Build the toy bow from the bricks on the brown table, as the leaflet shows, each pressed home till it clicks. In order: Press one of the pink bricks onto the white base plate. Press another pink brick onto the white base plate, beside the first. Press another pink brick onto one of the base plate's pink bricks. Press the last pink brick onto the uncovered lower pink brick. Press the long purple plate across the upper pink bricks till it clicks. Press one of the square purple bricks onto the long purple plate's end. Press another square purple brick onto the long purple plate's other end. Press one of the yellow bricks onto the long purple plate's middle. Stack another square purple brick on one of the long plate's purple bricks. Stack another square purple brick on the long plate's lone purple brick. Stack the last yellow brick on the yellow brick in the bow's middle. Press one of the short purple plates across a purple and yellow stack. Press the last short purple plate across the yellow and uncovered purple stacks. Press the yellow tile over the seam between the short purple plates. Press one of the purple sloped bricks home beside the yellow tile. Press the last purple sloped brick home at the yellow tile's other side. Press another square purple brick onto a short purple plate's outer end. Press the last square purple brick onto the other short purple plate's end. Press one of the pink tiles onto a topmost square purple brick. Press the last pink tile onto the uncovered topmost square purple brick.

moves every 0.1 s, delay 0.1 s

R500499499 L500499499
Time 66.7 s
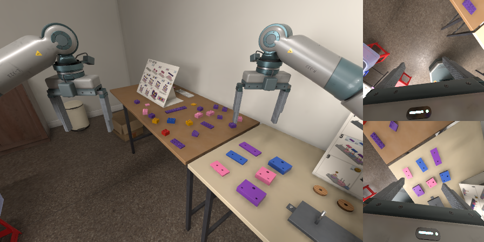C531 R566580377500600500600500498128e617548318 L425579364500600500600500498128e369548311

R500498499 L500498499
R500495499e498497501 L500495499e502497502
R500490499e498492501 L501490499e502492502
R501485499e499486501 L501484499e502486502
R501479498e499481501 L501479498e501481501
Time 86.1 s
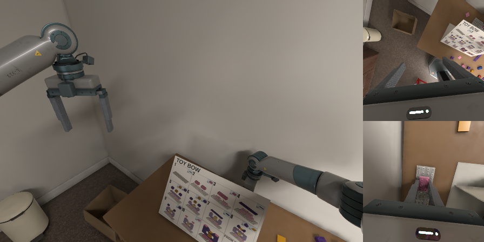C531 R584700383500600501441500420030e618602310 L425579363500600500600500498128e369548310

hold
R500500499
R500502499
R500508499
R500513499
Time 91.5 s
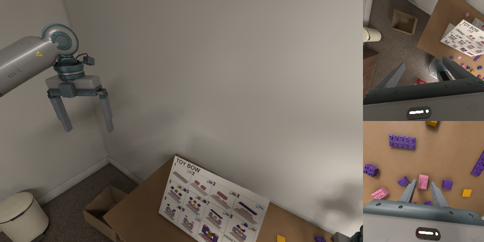C531 R642700309500600499417500555048e664580245 L425579364500600500600500498128e369548311

hold
R499502499
hold
hold
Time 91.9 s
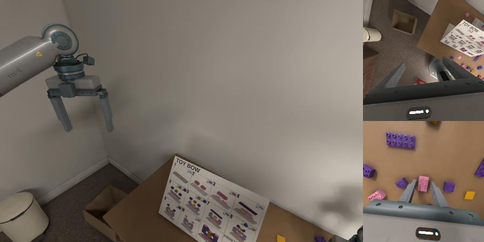C531 R642704308500600499417500555048e663582246 L425579364500600500600500498128e369548311

R499499499501500500460
R499499499501500500460
R500499499500500500469
hold
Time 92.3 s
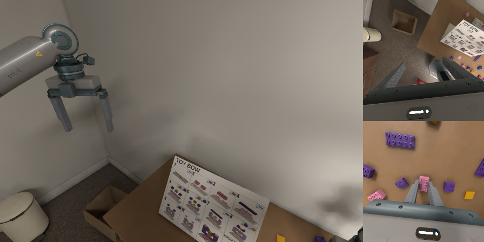C531 R642704308500600500417500555031e663582246 L425579364500600500600500498128e369548311

R500492500
R499479500
R495469506500497500500
R487467515500492500500
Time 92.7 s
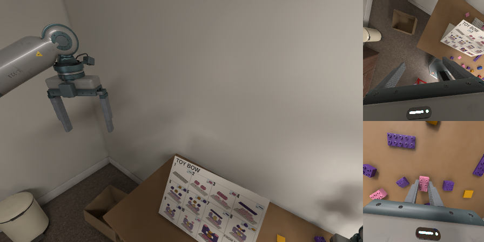C531 R642700309500600500416500555031e664581245 L424579364500600500600500498128e369548311

R477472528499486500500
R468477540499481500500
R461482550499477500500e487516544
R455485558500473500500
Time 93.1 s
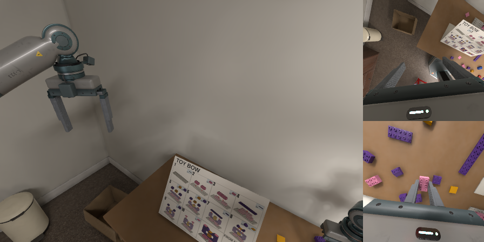C531 R634692319500600499409500541031e663581249 L425579364500600500600500498128e369548311

R450488562500470500500
R447490564500468500500
R446493565500468500500
R445495566500468500500
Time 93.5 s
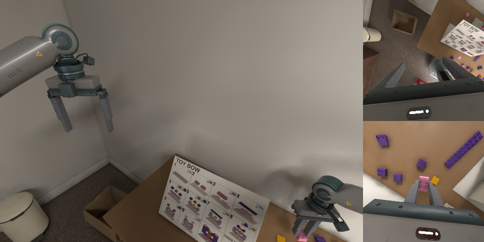C531 R619688339500600498400500508031e656588267 L425579364500600500600500498128e369548311

R444497565500467499500
R443499564501467499500
R442501563501467500500
R442503562501467500500
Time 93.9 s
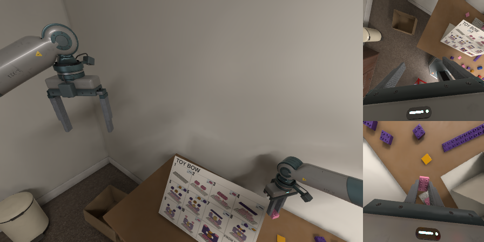C531 R600688361501600497404500470031e642594289 L425579364500600500600500498128e369548310

R442505560501468500500
R443507557502469500500
R447511552502471500500
R453514546502474500500
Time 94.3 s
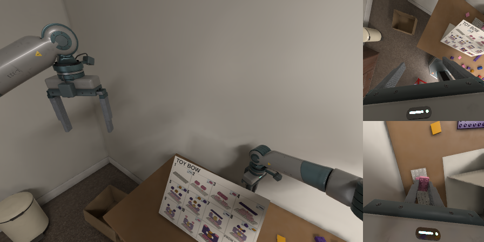C531 R582690381501600498422499438031e623598308 L425579363500600500600500498128e369548310

R462515537502479500500
R472515527502484500500
R483514517502490500500
R492514508
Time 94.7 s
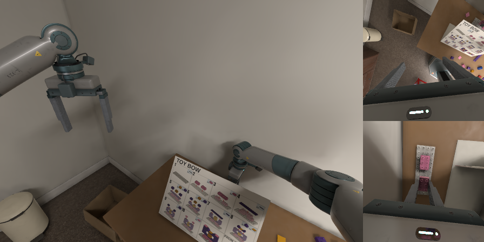C531 R570695393501600499439500421031e604601318 L425579363500600500600500498128e369548310

R498513502501498500500
R500510499
R501507499
hold
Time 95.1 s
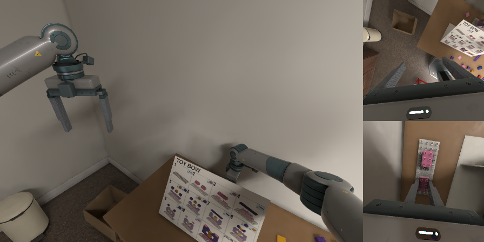C531 R568699394501600500441500419031e598603320 L425579363500600500600500498128e369548310

hold
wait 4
R502499498
hold
hold
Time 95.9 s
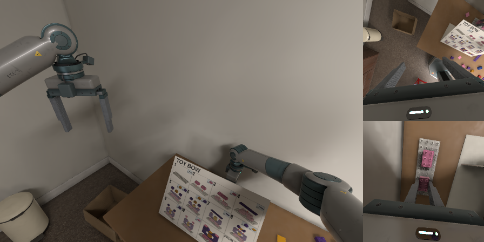C531 R568700395501600500441501419031e598604320 L425579363500600500600500498128e369548310

R501498499
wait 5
R499500498
R498501498
hold
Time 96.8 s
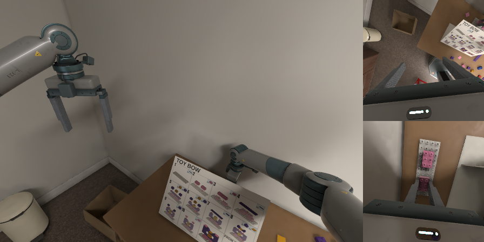C531 R568700395501600500441501419031e598604320 L425579363500600500600500498128e369548310

hold
R500500498
R501502498
R501508498
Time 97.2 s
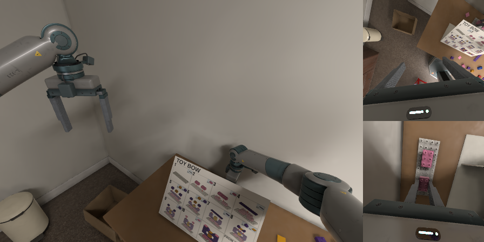C531 R568701394501600500441501419031e598604320 L425579363500600500600500498128e369548310

R500514499
R500513499
R500512499500500500500
R500505499
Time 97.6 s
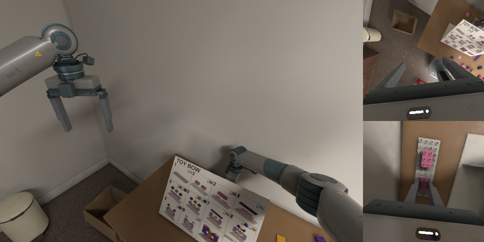C531 R568702396501600500441501419031e596605321 L425579364500600500600500498128e369549311

R500501498
hold
R500500498
hold
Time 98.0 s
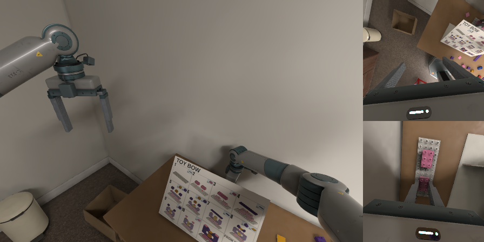C531 R568702395501600500441500419031e596605320 L425580364500600500600500498128e369548310

hold
hold
hold
R500500498500500500518
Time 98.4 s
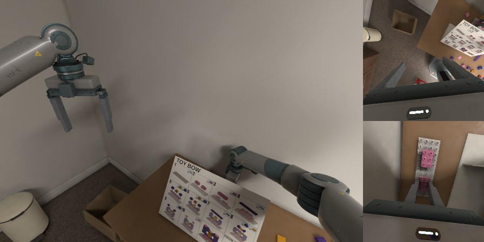C531 R568702395501600500441500419031e597605320 L425579363500600500600500498128e369548310

hold
hold
hold
R500493499
R500482499500500501500
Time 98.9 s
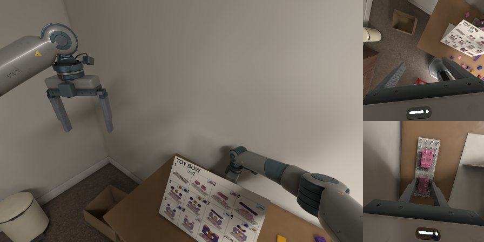C531 R568702394501600500441500419049e597605320 L425579363500600500600500498128e369548310

R507475494
R520474485501502503500
R536481473502504504500
R548488461503505505500
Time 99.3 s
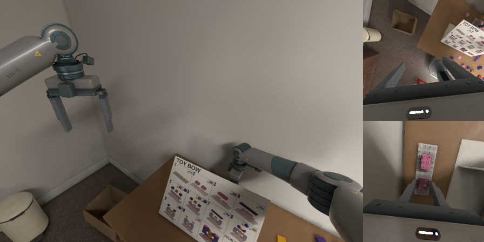C531 R571695392500600500440500420049e603602318 L425579363500600500600500498128e369548310

R555495450504506506500e574493452
R559500441504508506500
R558503432505509507500
R553505426505510507500
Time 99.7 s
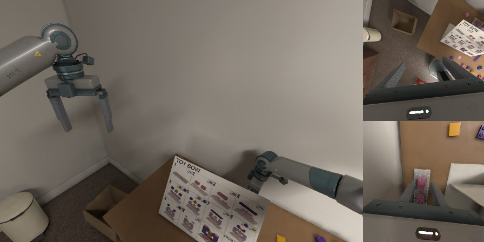C531 R589694376494600506434500425049e627599303 L425579363500600500600500498128e369548310

R544504420505510506500
R532503417504510505500
R517501415503510504500
R501500415501510503500
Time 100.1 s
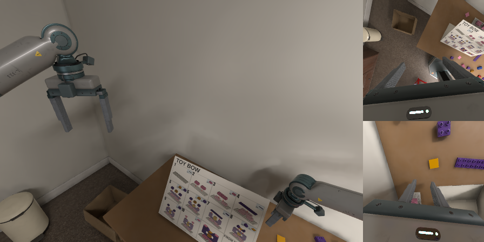C531 R602696351489599513426500433049e649596278 L425579363500600500600500498128e369548310

R483499417500510502500
R466498421499509500500e512495471
R450497425497508499500
R437496431496508498500
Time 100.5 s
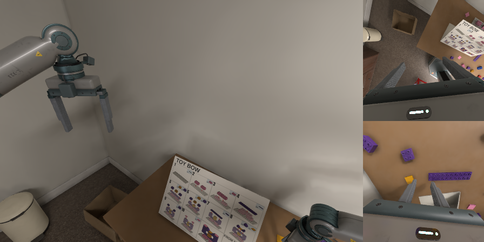C531 R597696324489598515419500442049e658592261 L425579364500600500600500498128e369549311

R426497436494507497500
R419497441494507496500
R416497446493506496500e458556543
R416498451493505496500e447561547
